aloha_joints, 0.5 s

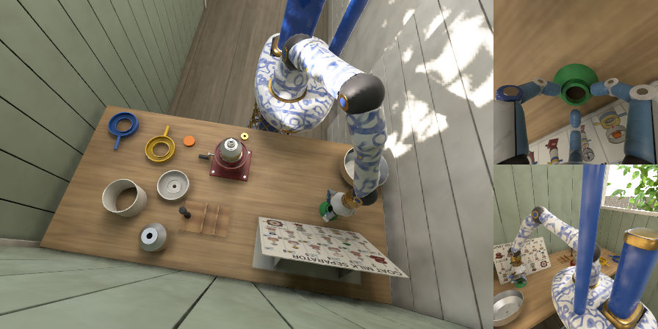R joints -23 59 14 91 -22 33 25, 484 268 30, -1 0 -100, 92 39 -1, 49, tips 0 -32 133, 28 16 133, -28 16 133. Torso joints 574. Base. Camera 735 -108 942, -39 0 -92, -16 99 6
[-0.395, 1.033, 0.236, 1.586, -0.380, 0.574, 0.437, 0.34, 0.000, -0.032, 0.133, 0.028, 0.016, 0.133, -0.028, 0.016, 0.133, 0.574, 0.000, 0.000, 0.000]

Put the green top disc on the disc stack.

[-0.401, 1.059, 0.228, 1.575, -0.384, 0.556, 0.440, 0.34, 0.000, -0.031, 0.133, 0.027, 0.015, 0.133, -0.027, 0.015, 0.133, 0.574, 0.000, 0.000, 0.000]
